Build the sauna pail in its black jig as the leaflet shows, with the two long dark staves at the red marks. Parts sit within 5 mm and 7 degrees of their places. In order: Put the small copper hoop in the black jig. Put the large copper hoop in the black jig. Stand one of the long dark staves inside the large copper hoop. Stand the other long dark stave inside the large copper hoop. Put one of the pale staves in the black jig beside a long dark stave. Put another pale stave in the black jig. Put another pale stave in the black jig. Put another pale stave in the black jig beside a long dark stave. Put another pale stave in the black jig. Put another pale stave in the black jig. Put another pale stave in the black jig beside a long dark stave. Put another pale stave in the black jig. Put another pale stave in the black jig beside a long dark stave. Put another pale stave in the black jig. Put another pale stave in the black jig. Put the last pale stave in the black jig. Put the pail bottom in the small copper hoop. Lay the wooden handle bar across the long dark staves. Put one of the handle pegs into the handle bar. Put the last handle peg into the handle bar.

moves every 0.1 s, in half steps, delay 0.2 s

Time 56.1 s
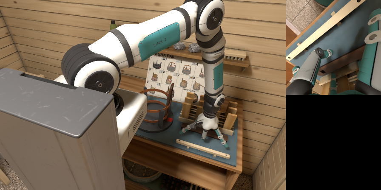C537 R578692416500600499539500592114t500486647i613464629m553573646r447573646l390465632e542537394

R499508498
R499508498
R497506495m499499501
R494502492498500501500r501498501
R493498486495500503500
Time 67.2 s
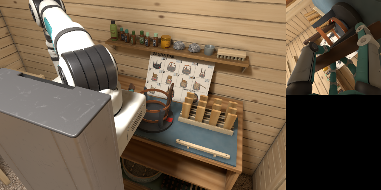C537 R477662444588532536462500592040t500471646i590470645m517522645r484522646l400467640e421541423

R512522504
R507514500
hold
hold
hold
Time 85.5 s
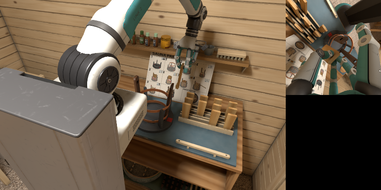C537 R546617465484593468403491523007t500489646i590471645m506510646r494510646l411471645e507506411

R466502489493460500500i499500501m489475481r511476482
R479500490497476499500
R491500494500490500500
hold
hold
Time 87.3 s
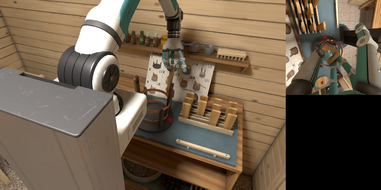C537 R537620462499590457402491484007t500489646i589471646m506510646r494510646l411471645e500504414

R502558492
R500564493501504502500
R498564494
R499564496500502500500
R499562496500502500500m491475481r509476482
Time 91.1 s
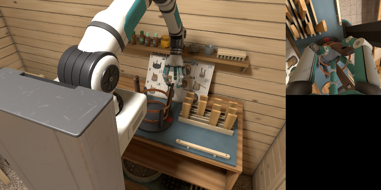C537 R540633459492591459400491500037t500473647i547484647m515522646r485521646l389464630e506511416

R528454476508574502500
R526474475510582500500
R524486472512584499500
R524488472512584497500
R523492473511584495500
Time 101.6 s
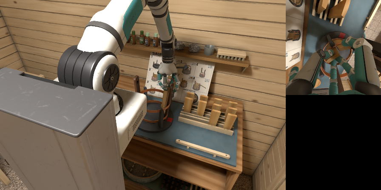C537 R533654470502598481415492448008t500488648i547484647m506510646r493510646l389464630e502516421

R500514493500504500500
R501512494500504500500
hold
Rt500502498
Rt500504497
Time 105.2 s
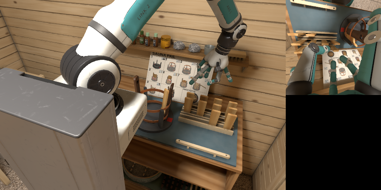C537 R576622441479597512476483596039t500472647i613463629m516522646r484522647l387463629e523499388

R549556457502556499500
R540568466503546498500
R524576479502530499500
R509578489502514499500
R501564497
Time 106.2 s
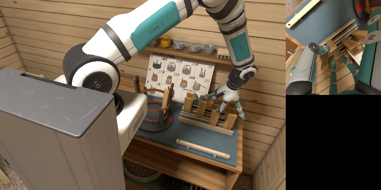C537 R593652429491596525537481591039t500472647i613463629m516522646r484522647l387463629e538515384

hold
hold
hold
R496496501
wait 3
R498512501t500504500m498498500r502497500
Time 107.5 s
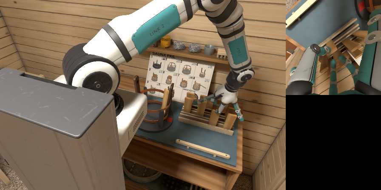C537 R592658430491597524537481591030t500477647i613463629m514519646r486519647l387463629e540520386

R498516501t500505500m497496500r503495500
R497506499t500505500m497496500r503495500
Rt500506500m497496500r504495500
Rt500506500m497496500r504495500
Rm497495500
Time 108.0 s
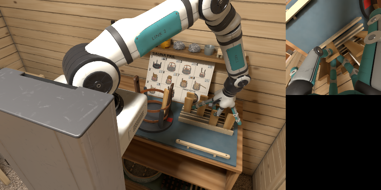C537 R593664432492597523537481591016t500485647i613463629m510514647r490513647l387463629e541524387

R499498498t500503498m499498499r502497498
Rt500514491i497501503m494490493r507489492l502500501
R499492498t500525482i495502505m488483485r513481484l504501504
R499476498t500531476i494502505m485478480r516476479l506502505
R498456497i494502505m486478482l506502505
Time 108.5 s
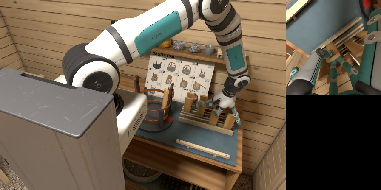C537 R593663432492597523537481591009t500488647i611464631m507511646r493511647l389464631e541523387

R496434498t500529477i494502505l506502505
R496412498i494502505l506502505
R497390499i494502504r514476480l506502504
R499376498i494502504l506502504
R497368499i495502504l505502504
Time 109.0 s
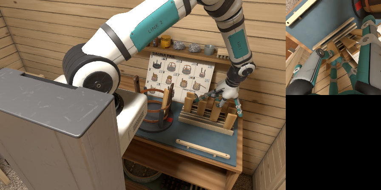C537 R593647431492597523537481591007t500489646i603467638m506510646r494510646l397466637e537514385

R492380506500490500500i494502504l506502504
R473410521498466501500i496501502l505502503
R459444535497446499500i500500499m488478482l501500500
R450474544497434499500i499500500l501500500
R447492546497428499500i497501502r513475480l502501501
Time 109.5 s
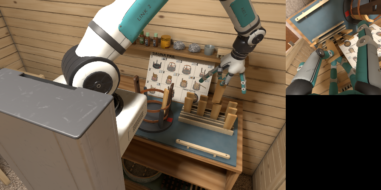C537 R588617435488597520516482597007t500489646i595469643m506510645r494510646l406469643e524496382

R444498545497426499500i495502503
R444498545497426499500l503501502
R444498545497428499500i499500500m488478483
R444498545497428499500i499500500
R444498545498428501500
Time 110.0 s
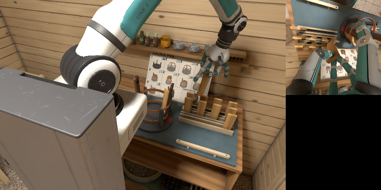C537 R575616447480598507456485588007t500489646i591471645m506510645r494510646l407470644e521498389

R444498545498428501500i498501501l499500499
R444496545499428498500
R441498545499428498500
R440498543499428498500r512475480l502500500
R439500539499428498500
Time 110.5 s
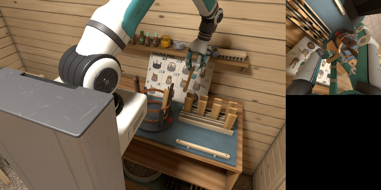C537 R560616459481598491410486540007t500489646i590471645m506510645r494510646l408470644e514500400

R440500536499426498500m489478483l503501501
R438500533501426497500
R435502529501428497500
R436502527502428499500
R436502527502428499500
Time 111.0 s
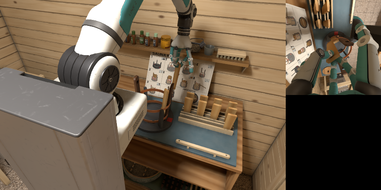C537 R543617470494598481404488473007t500489646i589471645m506510645r494510646l411471645e504501408

R439500527503430498500
R445500523503436498500
R454500517502448499500
R469500511502464499500m489477483r511474480
R483500507500478500500
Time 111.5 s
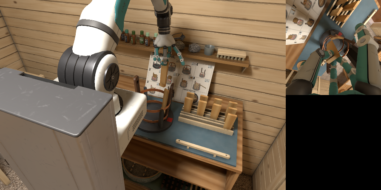C537 R526618478509598483443491418007t500489646i589471645m506510645r494510646l411471645e491497411

R493500500500490500500
hold
hold
hold
hold
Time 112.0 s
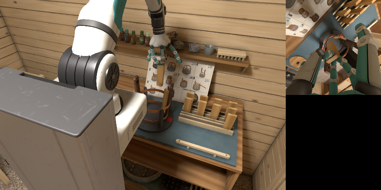C537 R524618479511598484452491413007t500489646i589471645m506510645r493510646l411471645e489497411

hold
hold
R504498495m490477483
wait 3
R503512498
R505530497499500503500
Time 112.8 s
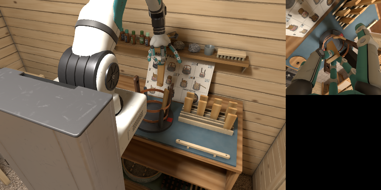C537 R524618479511598484452491413007t500489646i589471645m506510645r494510646l411471645e490497411

R507544496499502503500
R507552496499504503500m491477483r510473480
R504558495
R503562493498502501500
R501564494
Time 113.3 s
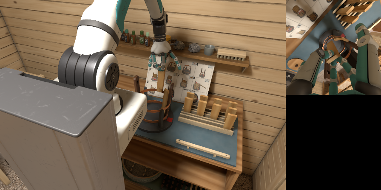C537 R525630479509598483451489414007t500489646i589471645m506510645r493510646l411471645e493503416

R501564494500502500500
R501562494501504502500
R504556495
R504544495503502498500
R503534493505504497500
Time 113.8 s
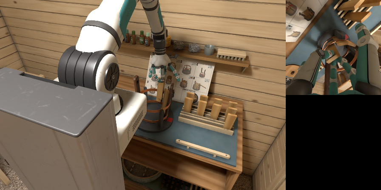C537 R525646478507598482449488415007t500489646i589471645m506510645r493510646l411471645e495512421

R500528493505504497500
R501524494503504498500m492477484
R501520494502504499500
R503518493
R503516493500504500500
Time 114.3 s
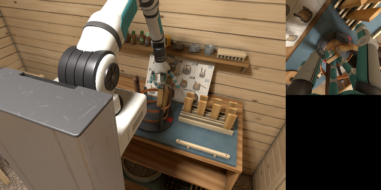C537 R526656477509598484445491417007t500489646i589471645m506510645r493510646l411471645e496518424

R504512495
R502506496501502502500
hold
hold
hold
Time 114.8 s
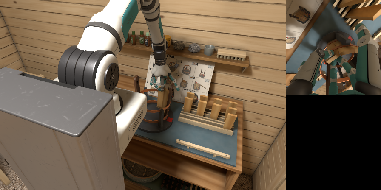C537 R526659476508598484443491418007t500489646i589471645m506510645r493510646l411471645e497519424

Rr509473480
Rt500518489m495488493r507485491
Rt500502499m500499499r501498499
Rt500499500m501500500r499500500
Rm501500500r499500500
Rt500500499m500500499r499500499
R501498497t500500499m500501499r499501499
R502488499t500497499m503503499r497503499
R503474501t500491499i511496494m506508500r494507499l489496494
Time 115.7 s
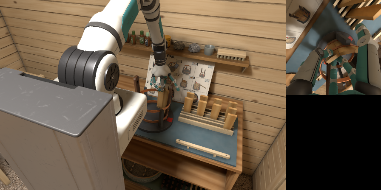C537 R526659476508598484443491418012t500486647i589471645m508512646r492512647l411471645e497519425

R504450502t500488500i515495491m508510501r492509500l487496492
R508424504t500490501i515495491r493509501l484495490
R511400509500502500500i512496491r496505501l486495490
R517382510500506500500t500498500i509497492l489496492
R527386504501518502500i504498496
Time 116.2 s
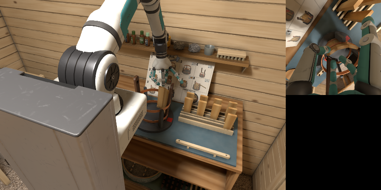C537 R528643478508598484443492418037t500473647i606466635m515522646r484521646l394466635e496510420

R543412485506538506500i504499497l497499497
R555444467508556509500
R563470457511566509500l499500499
R562484453511568509500i504499496l497499497
R562486453513570508500
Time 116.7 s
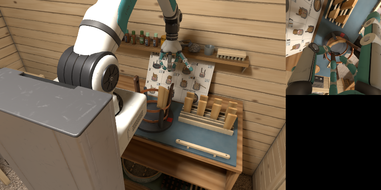C537 R539623474498599490416493446039t500473646i610464632m516522646r484522646l390464632e501499408

R561488454512570507500i502499498
R560490452512570507500
R561492451512570504500
R561492451514570500500
R558494451515570497500
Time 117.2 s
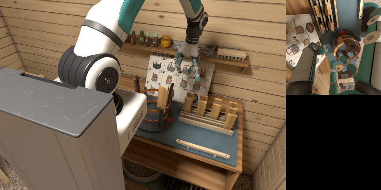C537 R554621463490599504401490502039t500473646i613463629m516522646r484522646l389464631e508496400

R558496451513568494500
R560498452513568494500
R558498454513570494500
R558500454512570492500
R558502454510568490500
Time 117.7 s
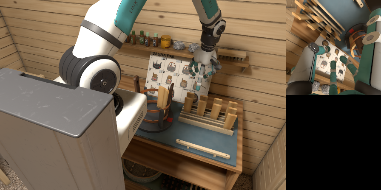C537 R572620449504598522426488567039t500473646i613463629m516522646r484522646l389464631e512490387

R560506452510566490500
R560514452509564489500
R555520456508560490500
R547520463503550491500
R542520466502544492500
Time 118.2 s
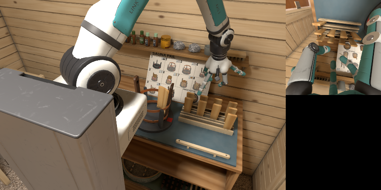C537 R589623437526594522477484596039t500472646i613463629m516523646r484522646l389464630e515490383

R541522468502540492500
R541522468502540492500
R539522469500540490500
R540524470500538490500
R540542470502538492500
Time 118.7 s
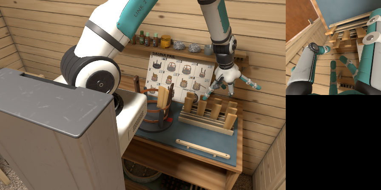C537 R600629429538592512510483598039t500472646i613463629m516523646r484522646l389464630e520494384

R539560471502538492500
R525570480500526493500
R510572490499512496500
R501560494
R498542497
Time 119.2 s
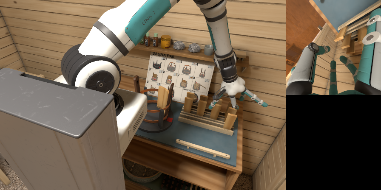C537 R609644422545589500537482591039t500472646i613463629m516523646r484522646l389464630e528505388

R499520498
hold
R497498499
hold
hold
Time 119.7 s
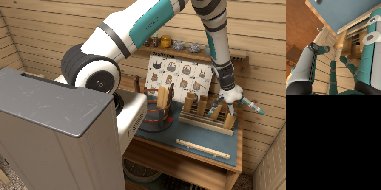C537 R610652422546589499537481591039t500473646i613463629m516523646r484522646l389464630e532512391

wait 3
R496498498
hold
R497496499
hold
R497498499
R497502499t500501500m500499500r501499500l499500499
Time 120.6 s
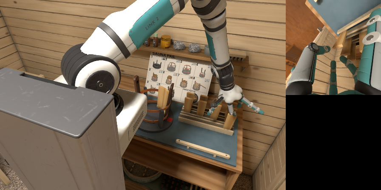C537 R609651422546589499537481591039t500472646i613463629m516523646r484522646l389464630e532512391

R498512501t500504500m498496500r503497500
R501526504
R500536507t500504500m498497500r503496500
R500540507t500504500m497497500r503496500
R500536507t500504500m497497500r503496500
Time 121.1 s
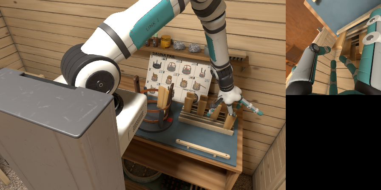C537 R609656423546589499537481591032t500476646i613463629m514519646r486519646l390464632e534516393

R499530506t500504500m497496500r503496500
R499516503t500504500m497496500r503496500
Rt500504500m498496500r503496500
R499498498t500504500m497496500r503496500
Rt500505500m497496500r503495500
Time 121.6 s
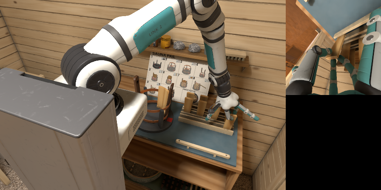C537 R610664425546589499537482591021t500481646i613463629m511516647r490514647l390464632e536522395

Rt500505500m497496500r503495500
Rt500499500m497496500r500499499
Rt500502499m499499499r502497498
R499494498t500511494i498501502m495493495r506491494l499500499
R499480498t500523486i495501504m490486488r512484488l501500501
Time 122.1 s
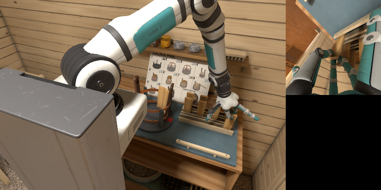C537 R610664425546589499537481591012t500485647i613463629m507511647r492511647l390464632e536522395

R498460497t500530477i494502505m485478481r516477480l504501503
R497436495i494502505l506502505
R497414495i494502505r515476480l506502505
R498392497i494502505l506502505
R497376499i494502504
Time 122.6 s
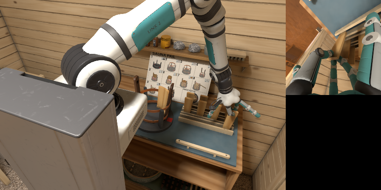C537 R610653424546589500537481591007t500488646i607465634m506510646r495510646l395466636e532512392

R497368499i494502504
R487378506498506501500i494502504
R463408527499522503500i493502504
R438440547499538503500
R424470559497546502500
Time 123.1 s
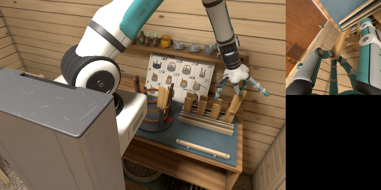C537 R608622425546589498541481589007t500488646i598468641m506510646r495510646l400467640e518493386

R417490563497550502500i496502502r514476481
R416500564499552503500
R414498563499554503500t500527479i496501502r513475480
R414498563498552504500
R416498562498552504500
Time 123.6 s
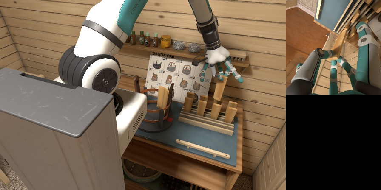C537 R587616442538590478576483563007t500488646i591471644m506510646r495510646l400467640e510496398

R416498562499552503500
R416498562498552501500
R417498559499552503500
R416498554499552503500
R412498548502552503500
